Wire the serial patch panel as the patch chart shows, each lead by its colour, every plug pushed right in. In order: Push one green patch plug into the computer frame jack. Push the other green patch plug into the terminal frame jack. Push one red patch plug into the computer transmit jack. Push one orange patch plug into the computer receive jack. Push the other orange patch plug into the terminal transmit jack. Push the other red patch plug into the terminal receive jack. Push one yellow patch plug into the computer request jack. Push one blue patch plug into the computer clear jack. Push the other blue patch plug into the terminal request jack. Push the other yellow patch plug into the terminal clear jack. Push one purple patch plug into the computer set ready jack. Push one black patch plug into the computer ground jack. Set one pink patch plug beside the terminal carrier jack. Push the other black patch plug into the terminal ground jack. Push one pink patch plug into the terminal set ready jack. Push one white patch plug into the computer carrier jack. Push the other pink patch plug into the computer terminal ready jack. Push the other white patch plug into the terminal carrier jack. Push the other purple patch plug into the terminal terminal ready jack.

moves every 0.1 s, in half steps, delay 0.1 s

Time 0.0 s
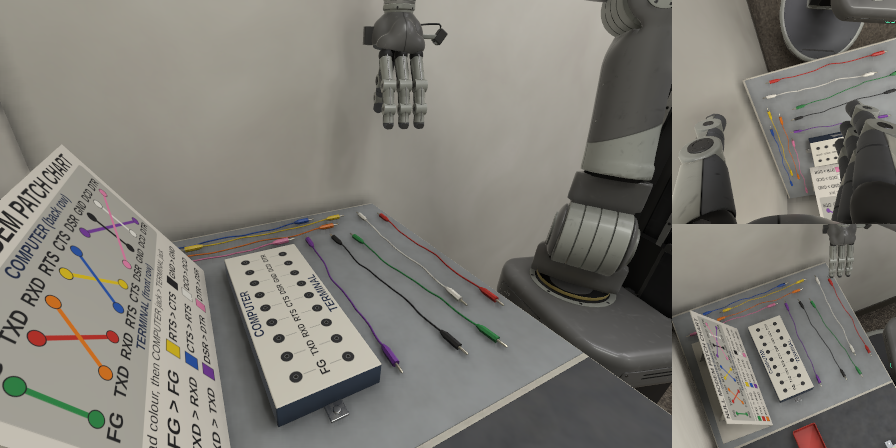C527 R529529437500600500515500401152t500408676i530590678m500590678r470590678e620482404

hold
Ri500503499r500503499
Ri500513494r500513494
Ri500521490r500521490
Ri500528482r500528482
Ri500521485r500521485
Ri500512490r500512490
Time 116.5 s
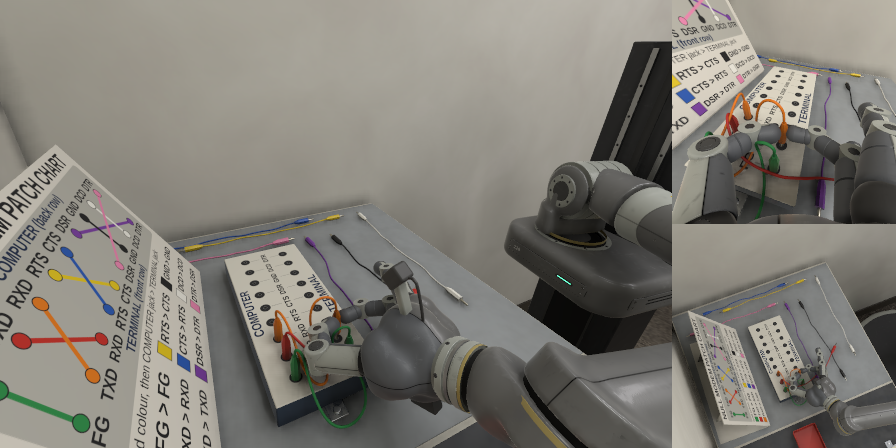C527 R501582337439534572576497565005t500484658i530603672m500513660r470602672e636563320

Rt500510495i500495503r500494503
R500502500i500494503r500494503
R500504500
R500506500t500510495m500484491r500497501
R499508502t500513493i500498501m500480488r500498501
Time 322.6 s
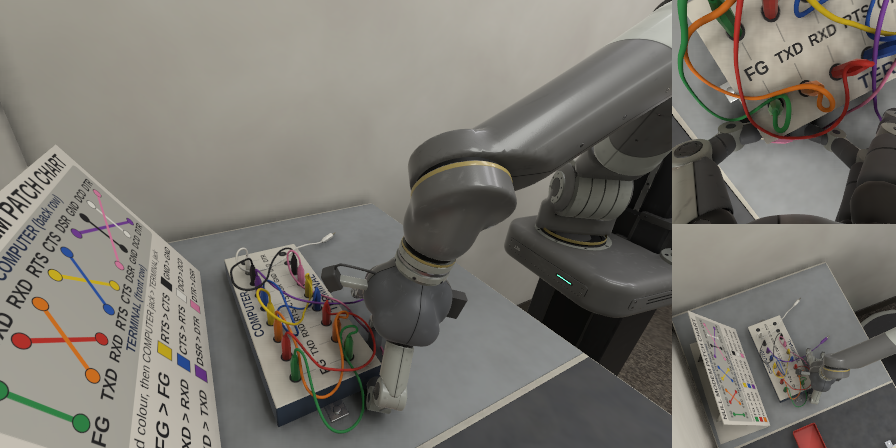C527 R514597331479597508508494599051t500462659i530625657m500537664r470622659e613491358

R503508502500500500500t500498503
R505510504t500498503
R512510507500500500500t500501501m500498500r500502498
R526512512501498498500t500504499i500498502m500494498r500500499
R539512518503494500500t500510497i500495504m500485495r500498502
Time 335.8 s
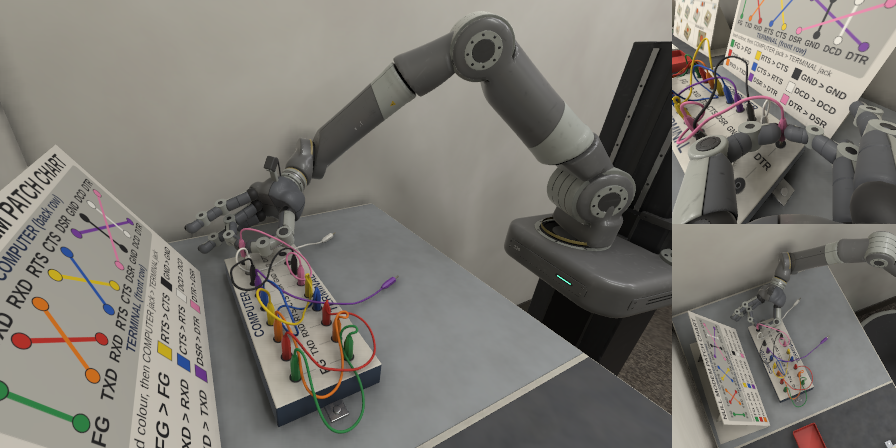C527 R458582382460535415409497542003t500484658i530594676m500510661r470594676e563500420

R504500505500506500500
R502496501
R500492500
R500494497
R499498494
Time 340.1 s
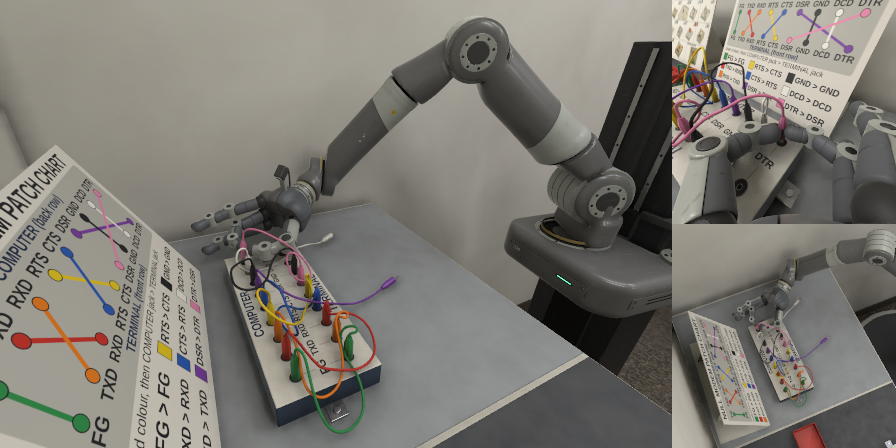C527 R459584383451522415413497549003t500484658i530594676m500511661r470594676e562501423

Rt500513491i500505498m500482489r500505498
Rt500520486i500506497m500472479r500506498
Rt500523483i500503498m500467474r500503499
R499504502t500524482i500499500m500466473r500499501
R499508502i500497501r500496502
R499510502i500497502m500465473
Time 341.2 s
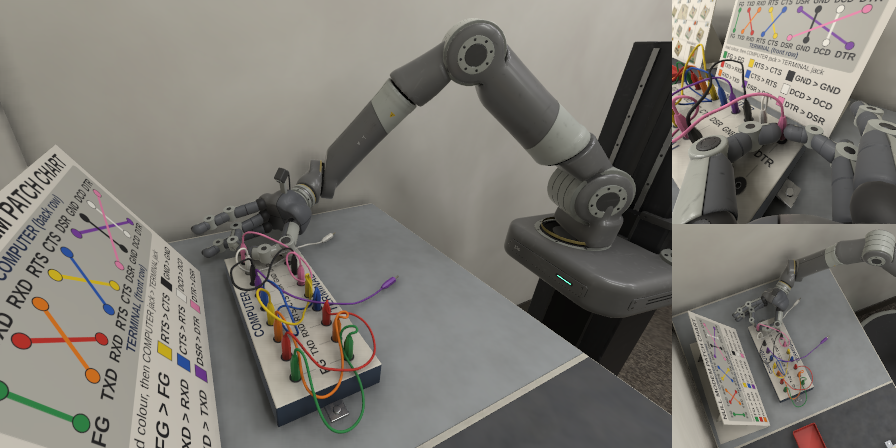C527 R459585383451521415413497549002t500484659i530595676m500510662r470594676e561502423

R500516503
R499518502
R499520502
R500520503
R500518503
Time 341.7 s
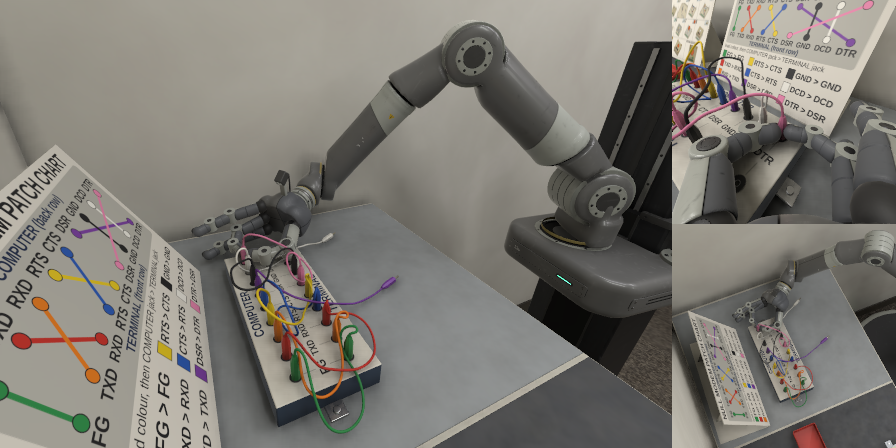C527 R459586383451521415413498550002t500484659i530595676m500510662r470594676e560503423

R498520503
Rt500524483m500465470
R500522503
R502522501
hold
R500522503
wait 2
R500516503t500513492m500480487
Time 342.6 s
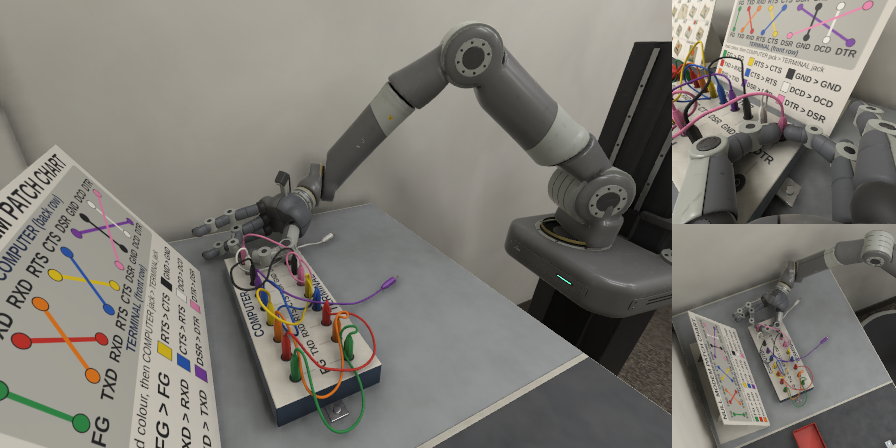C527 R459586383451521415413497550002t500484659i530595676m500510662r470594676e560503423

R500512503t500500499m500499500
R500508503t500498500m500501500
R499502502t500497500m500503500
Rt500496500m500504500
R500494500t500493499i500508496m500510499r500509496
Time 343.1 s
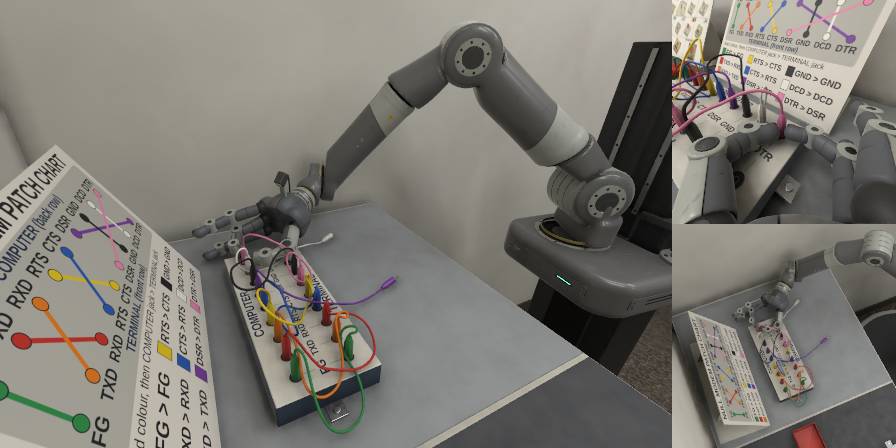C527 R458587383451522416413497550006t500482659i530595676m500511662r470594676e560503423

R503486502i500517491m500507499r500519490
R507474508t500499499i500520489r500523486
R521464522508500496500i500517489m500501499r500519487
R536460536517502490500t500503500i500512491r500512491
R547466541531504485500t500502500i500509493r500508493
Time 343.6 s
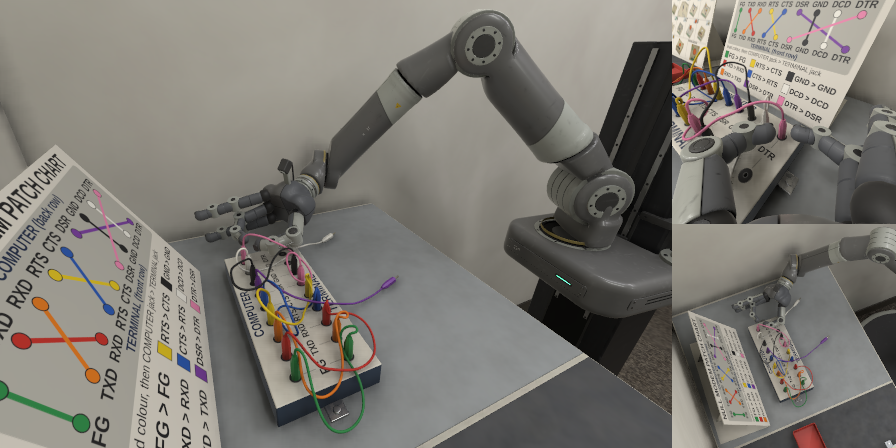C527 R462581387451527417413497550017t500478658i530616665m500518661r470618663e565498423

R548482543540506479500t500501500i500507494
R545490543545506476500r500502498
R544494542546506474500i500502498r500503497
R541496539546508474500i500503497r500503497
R537498537547508473500m500501500r500505496
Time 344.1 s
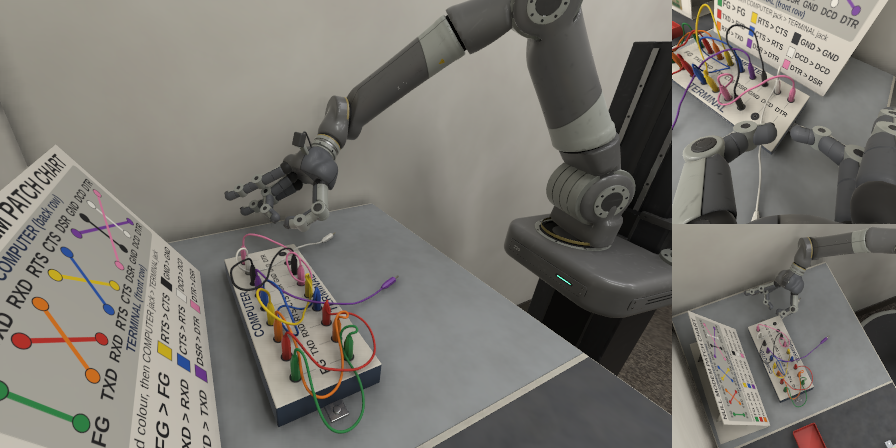C527 R475577399456564437416495554016t500479658i530622660m500518660r470620661e584482416

R536498536547506473500
R537500537546506471500i500504496r500505496
R539502538546508471500r500504496e515496459
R538504540547508470500t500499500r500502498
R542508541545506469500
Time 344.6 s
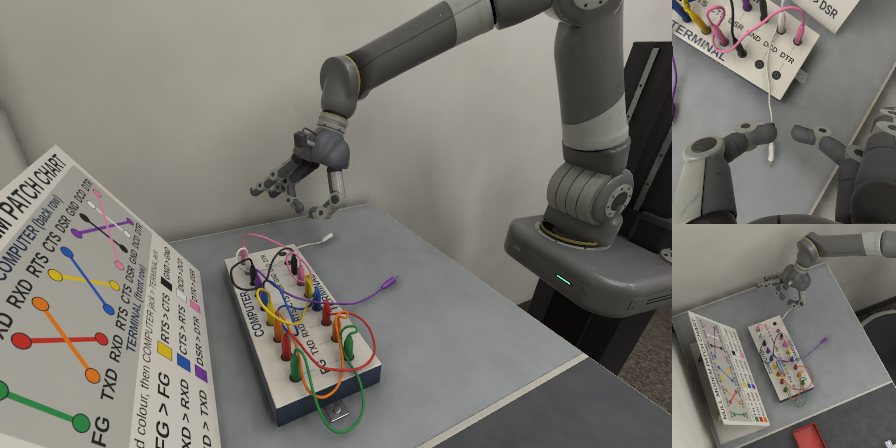C527 R486578411474593474419493558016t500479658i530622659m500519660r470624658e594478407

R543512543541506471500i500503497
R532520534535506476500
R520524520526504482500
R510520507
R503508502505500496500i500505496
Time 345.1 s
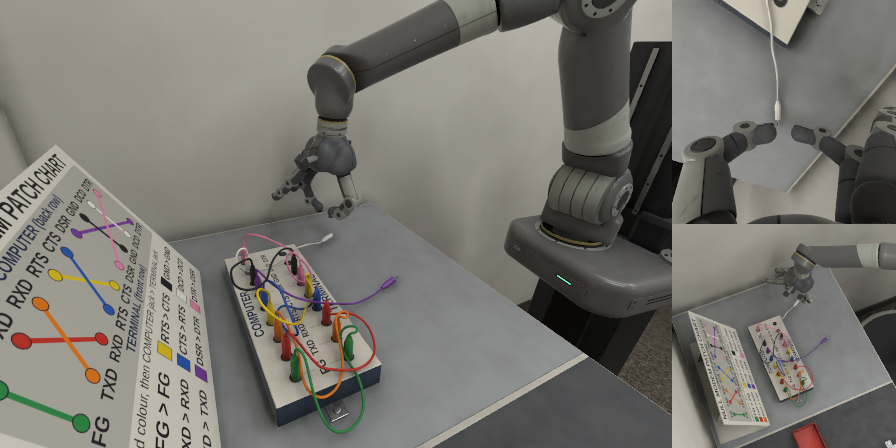C527 R495582420494600504421492560017t500478658i530621660m500519660r470624657e591480399

Ri500503497
Ri500504496
Ri500501499
hold
R498510496500498500500
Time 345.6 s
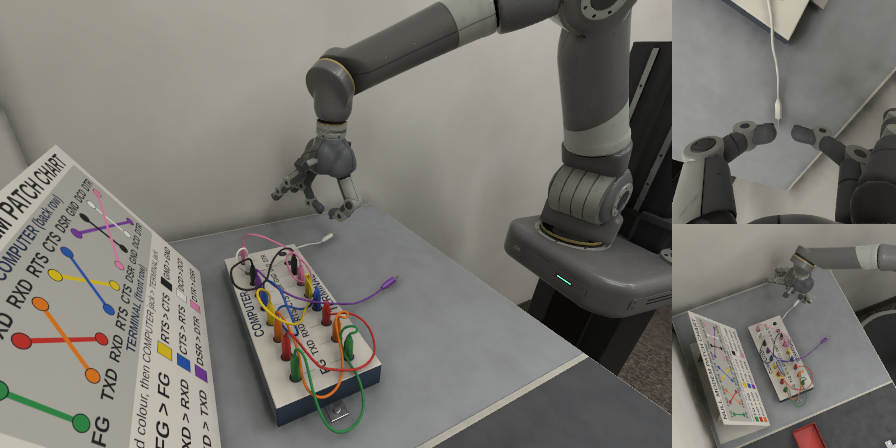C527 R496583420494600505420492560017t500478658i530625657m500519660r470624657e591481398

R495528489500494500500
R494548488500494500500
R494562488500494500500
R495558489
R498538496500498500500
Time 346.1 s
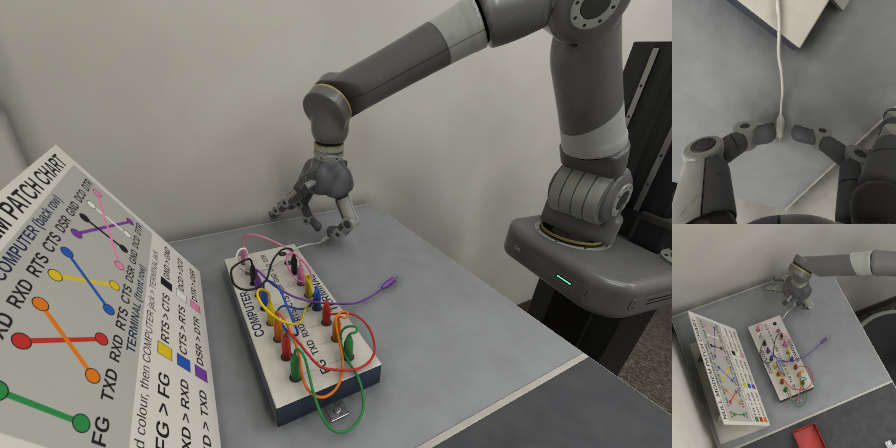C527 R494594417495600505418493556017t500478658i530625657m500519660r470624657e587483396

R500520500
hold
hold
Rt500504500m500496500
Rt500505500m500495500
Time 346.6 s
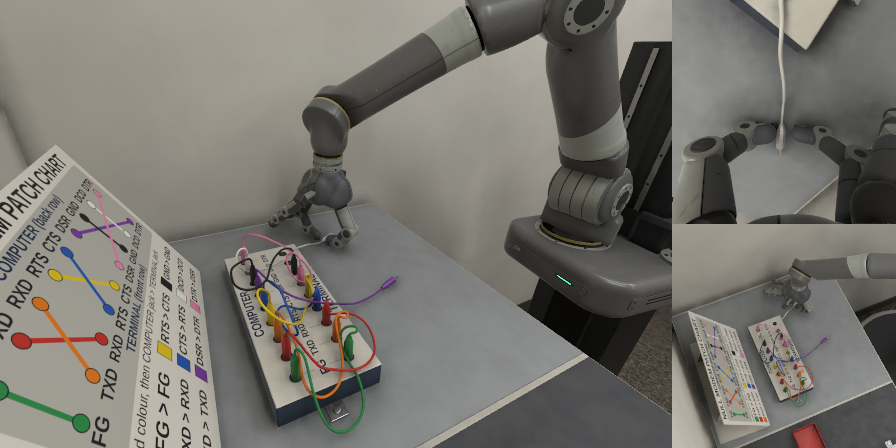C527 R494598417495600505417493556017t500479658i530625657m500519660r470624657e584485395

Rm500495500
Rt500504500m500495500
Rt500503501m500495500
Rt500498500m500499499
Rt500500499i500498502m500496497r500498501
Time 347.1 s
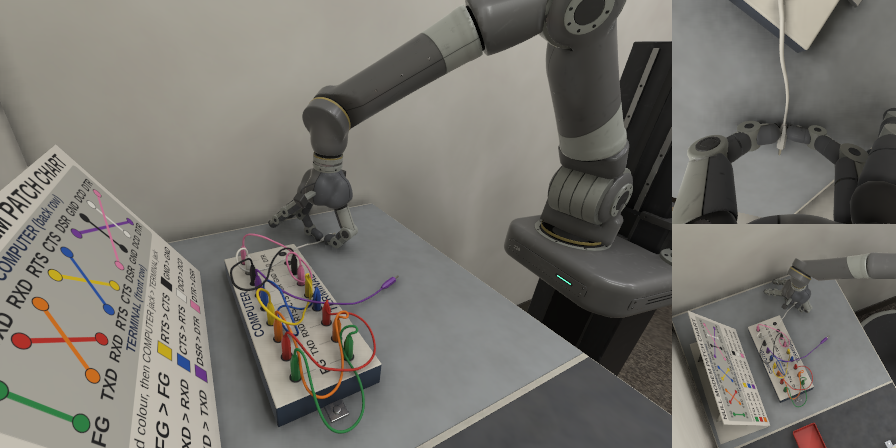C527 R494598417495600505417493556006t500483658i530625657m500513661r470624657e584485395

Rt500503497i500494505m500493495r500493506
Rt500505497i500493506m500491495r500493506
Ri500493506m500493496r500492506
Rt500504498i500492506m500495498r500492506
Rt500502500i500492506m500498500r500492506
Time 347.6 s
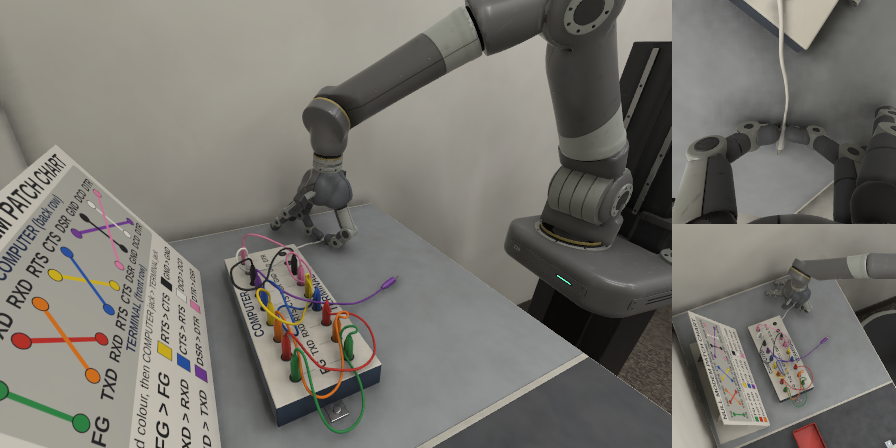C527 R494598417495600505417493556005t500483657i530618663m500511659r470616664e584485395

Rr500492505
Rt500502499i500494504r500492505
Rt500503499m500496499r500494504
Rr500494503
Ri500497502m500496498
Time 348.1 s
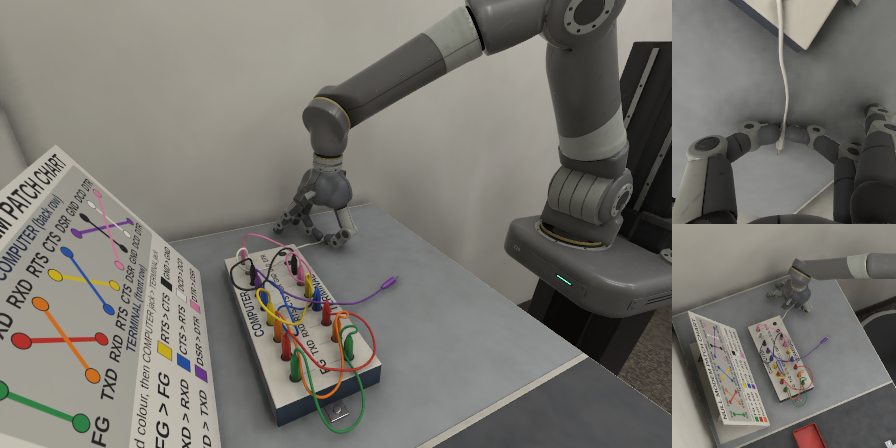C527 R494598417495600505417493556005t500483657i530609669m500512660r470607670e584485395

Rt500503499m500495498r500497502
Ri500499500r500499500
R501500498i500501499r500501499
R501492498r500503498
R501480498497500500500i500501499
R496464495487498508500t500504498i500498501r500501500
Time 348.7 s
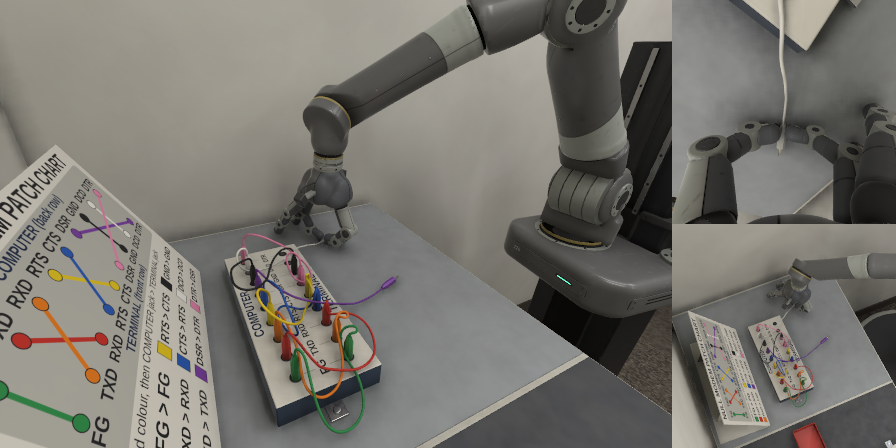C527 R494597417495600505417492556003t500484658i530608670m500511660r470605670e585485395

R495452489475498517500i500496502r500497502
R493450480466498522500i500494503r500495503
R486454468458496527500t500504498i500493504m500494497r500493504
R483462463456494527500i500493504m500493496r500493504
R483468463454496529500t500505497i500493503m500492495r500493503
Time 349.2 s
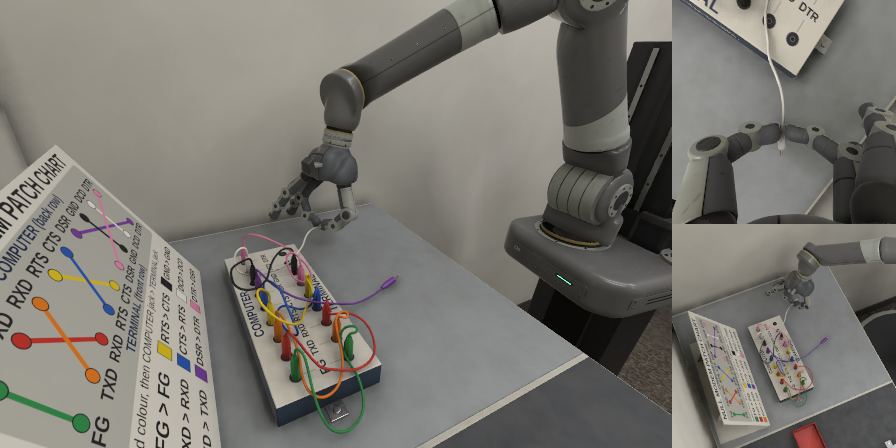C527 R492586411479596481417493556003t500484658i530603672m500511660r470603672e594478405

R484474461452496529500t500506497i500495502m500491495r500495502
R482476460452496529500r500496502
R481478459452496529500i500498501
R482480457453496527500
R479482455453496527500
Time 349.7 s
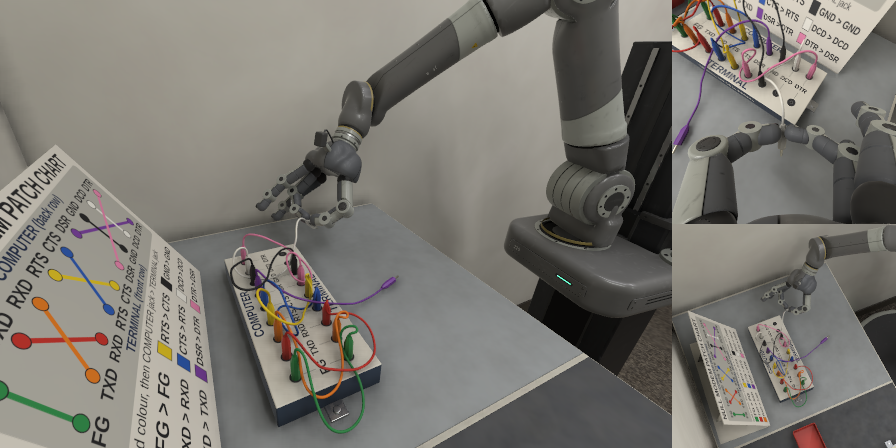C527 R487577399458570442416495555003t500485658i530596675m500511660r470596676e596476415

R475484452452496529500
R473492446451496526500e433536511
R471502444456496523500
R475518452472498514500
R482530470488500506500
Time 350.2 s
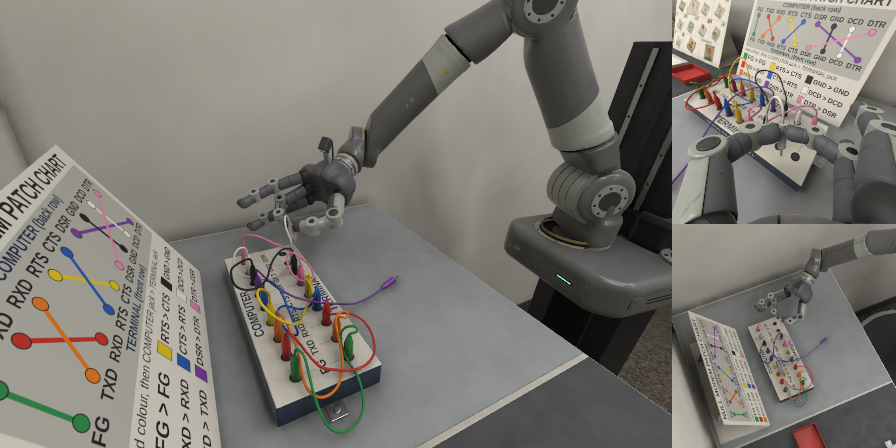C527 R479573385448528419415497553003t500485658i530595676m500511660r470595676e582484419

R492522484
hold
hold
hold
R501510498
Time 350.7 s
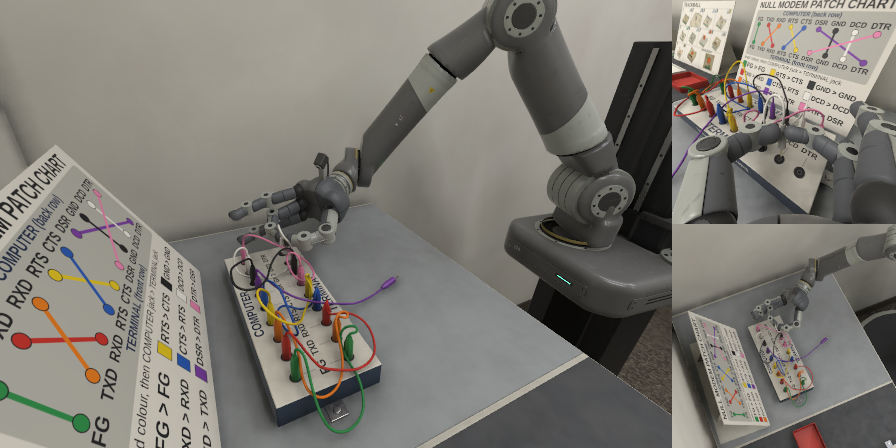C527 R477577381448522418415497553003t500485658i530594676m500511660r470595676e576488419

R502518497
R500518497
R498510499
R500506500
R502506501m500490494
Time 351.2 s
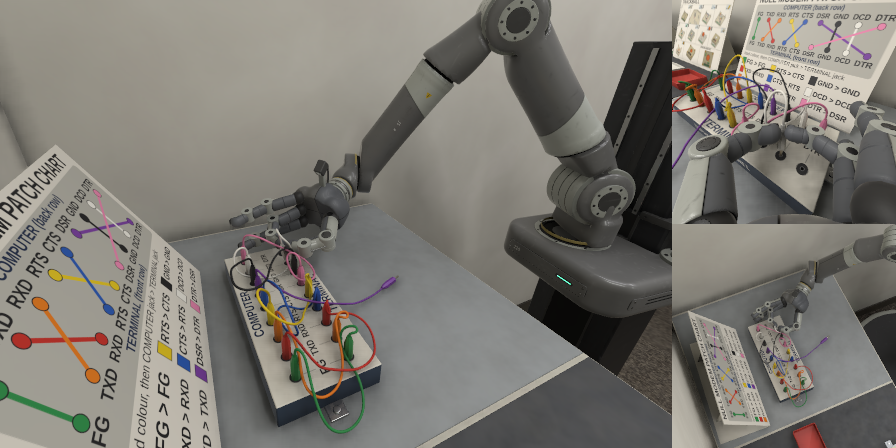C527 R477580380448522418415497553003t500485658i530594676m500511660r470595676e574489419

R502506504500500500500
R504506508
R506506509
R504506508
R504504508
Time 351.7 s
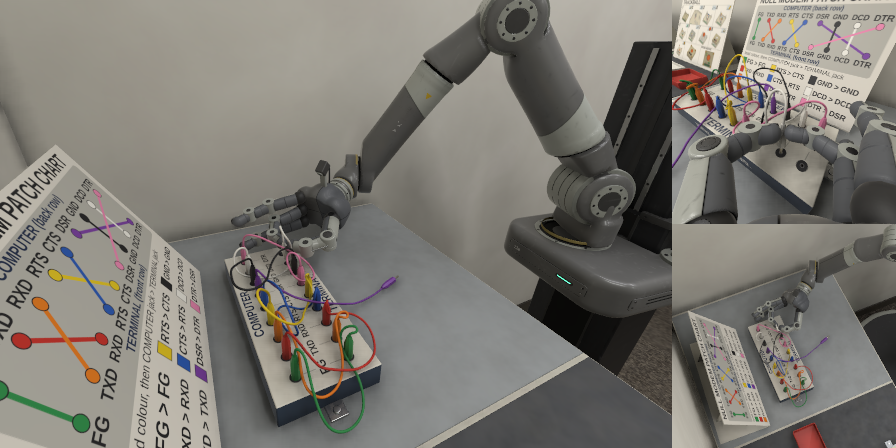C527 R478580381448522418415497553003t500485658i530594676m500511660r470595676e574489420

R504504508
R504504505
R502504504
hold
hold
